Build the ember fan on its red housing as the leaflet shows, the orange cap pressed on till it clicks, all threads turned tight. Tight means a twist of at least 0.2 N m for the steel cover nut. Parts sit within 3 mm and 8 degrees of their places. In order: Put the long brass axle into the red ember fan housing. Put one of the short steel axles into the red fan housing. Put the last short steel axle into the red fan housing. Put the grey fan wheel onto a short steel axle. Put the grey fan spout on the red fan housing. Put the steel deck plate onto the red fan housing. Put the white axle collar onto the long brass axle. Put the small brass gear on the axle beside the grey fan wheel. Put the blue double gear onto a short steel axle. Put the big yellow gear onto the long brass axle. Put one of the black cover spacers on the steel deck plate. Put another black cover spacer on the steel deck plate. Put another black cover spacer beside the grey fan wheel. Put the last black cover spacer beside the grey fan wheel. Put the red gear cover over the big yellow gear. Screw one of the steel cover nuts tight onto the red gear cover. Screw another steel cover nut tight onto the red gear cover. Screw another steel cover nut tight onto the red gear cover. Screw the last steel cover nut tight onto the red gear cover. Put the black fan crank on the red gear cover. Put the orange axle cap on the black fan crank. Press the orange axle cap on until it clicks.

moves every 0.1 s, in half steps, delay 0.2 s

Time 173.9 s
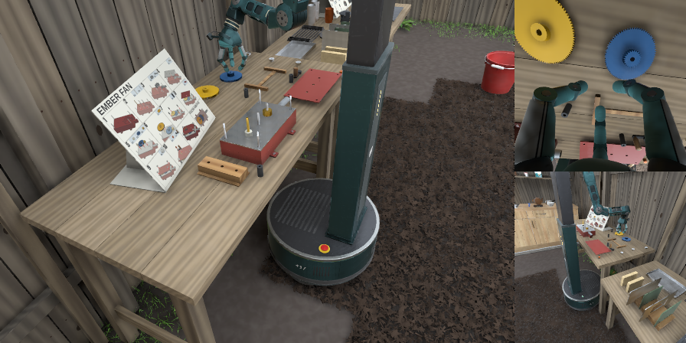C538 R457658628501600499581500558046t500469653i527515653m473516652e515596590

R484512553501518501500
R490508534501512501500
R495504515503506500500
R497500506
hold
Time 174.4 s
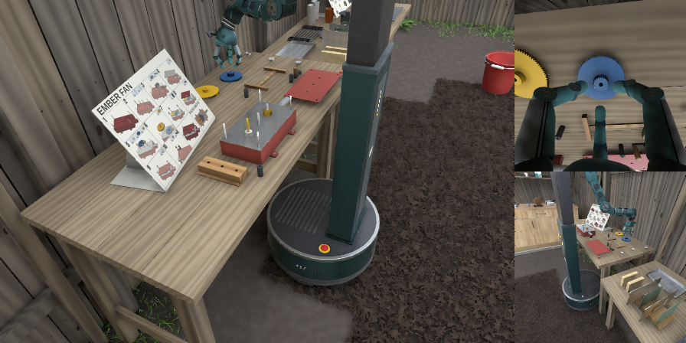C538 R453661641501600499589500545046t500469653i527515653m473516652e510591599

hold
R501510499
R502520496500500503500
R502534496
R502542496
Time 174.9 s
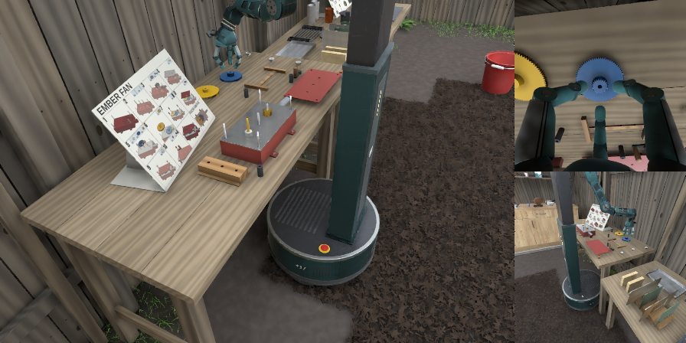C538 R453663641500600500589500545046t500469653i527515653m473516652e510591599

R500536500
R500526500
hold
R500504500
hold
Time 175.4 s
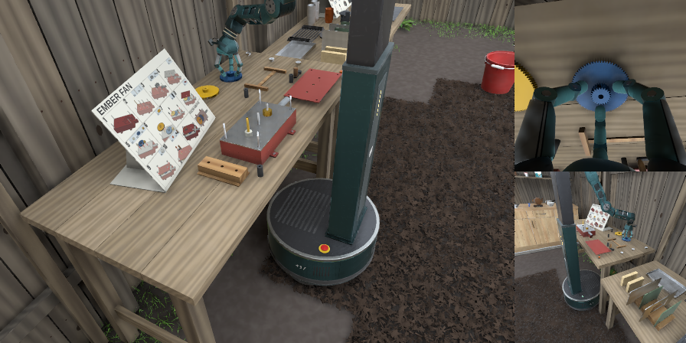C538 R453671641500600500589500545046t500469653i527515653m473516652e509590601

hold
Rt500503500i497499500m502499500
Rt500505500i496497500m504498500
Rt500505500
Rt500505500i496497500m504498500
Rt500505500i496497500m504498500
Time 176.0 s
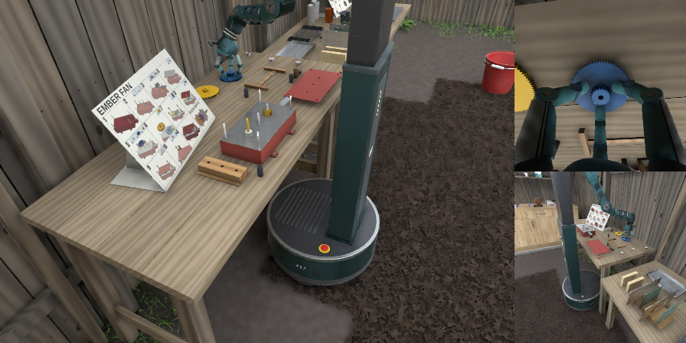C538 R453671641499600500589501545039t500473653i524514653m475514652e508590601

Rt500505500i496497500m504498500
Rt500505500i495497500m504498500
Rt500505500i495497500m504498500
Rt500501500i500500499m504498500
Rt500500499i500500499m504498500
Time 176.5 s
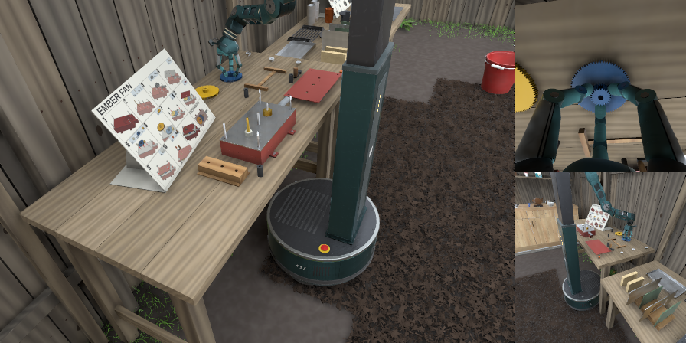C538 R453671641499600500589501545027t500480653i519511653m480511652e508590601

Rt500505498i494497497m503498498
Rt500509497i489493496m507496496
Rt500510496i487492495m508495495
Ri488493495m509495496
Ri489493495
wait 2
R500488500
R501476499
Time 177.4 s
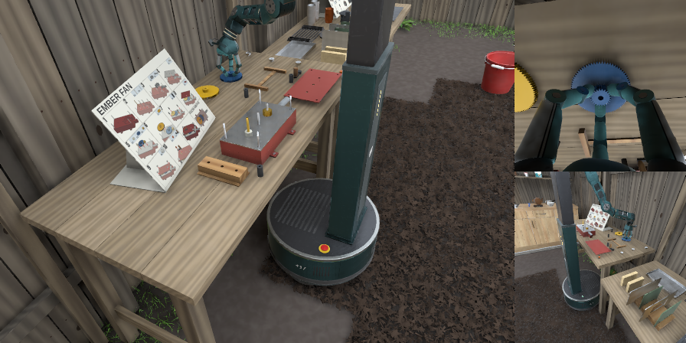C538 R453671641499600500589501545023t500481652i518510653m482510652e508590601

R502458493500498500500
R502444482500494500500
R505442452499486499500t500510496i487492494m510494495
R512452421500478497500t500511495i486491493m512493494
R518464402500472497500t500512495i485491492m513493493
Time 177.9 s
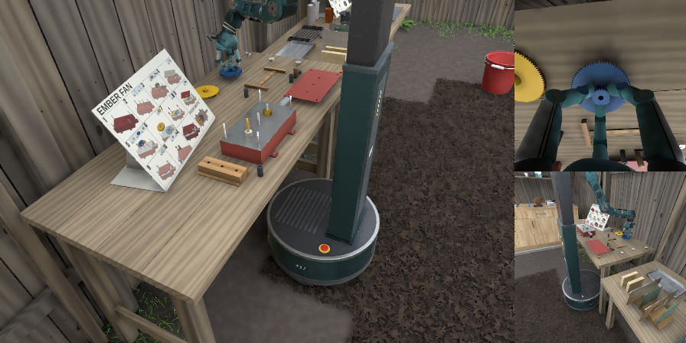C538 R454661638499600500588501548023t500481652i518510653m483510652e512593595

R521470396500472497500i485491492
R521470396499474499500i485491492
R520470397499474499500i485491492
R521470399497476500500
R521468399497476500500
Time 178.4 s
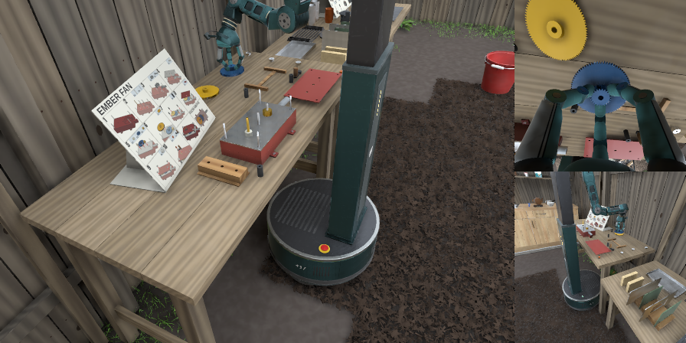C538 R459652612501600501574499567023t500481653i518510653m483510652e522599579

R520468397497476500500
R520468397499476499500
R521468399499476499500
R524468399500474500500
R527472399499474501500
